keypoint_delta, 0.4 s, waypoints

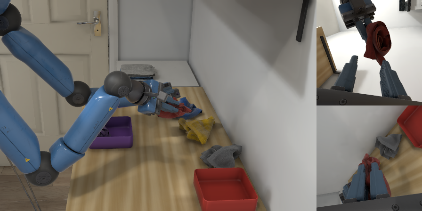R 64 526 1104, 72 50 48, -10 76 -64, 11. L 65 551 1214, 15 -32 -94, 33 91 -26, 42. Base. Camera 1590, 1 43 90, 100 -3 0

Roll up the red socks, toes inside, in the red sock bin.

R499500500500502497502496503 L502500499497499499500499500
